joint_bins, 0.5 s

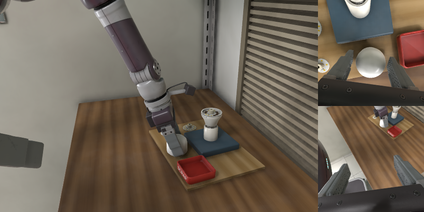R joints 0 -16 22 146 85 48 26, 278 -10 267, 24 74 -63, 97 -20 13, 94. L joints 25 38 28 90 50 10 107, 500 370 39, 34 0 -94, 0 -100 0, 73. Torso joints 750. Camera 482 -258 434, -4 91 -41, 100 2 -4

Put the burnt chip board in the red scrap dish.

128 128 128 128 128 128 128 255 128 129 65 152 43 158 216 153 128
